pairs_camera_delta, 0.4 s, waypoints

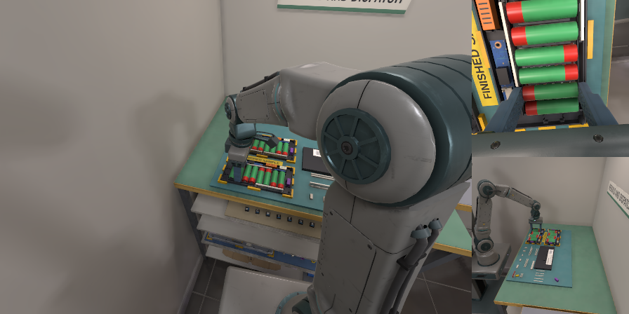R 15 40 632, -1 71 71, -26 68 -68, 64. Base. Camera 515, 0 -70 -72

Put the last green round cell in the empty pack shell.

position x=+0 y=+0 z=+0 grip=+15
